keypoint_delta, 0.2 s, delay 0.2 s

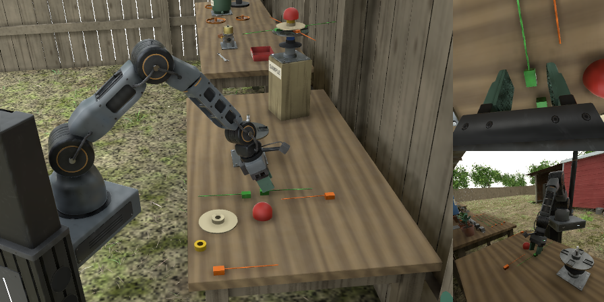R 92 804 1275, 40 92 1, 3 0 -100, 50. Base. Camera 848, -2 48 88, 100 4 0

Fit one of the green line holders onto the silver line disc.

R503518500501499482500499519 B500500500
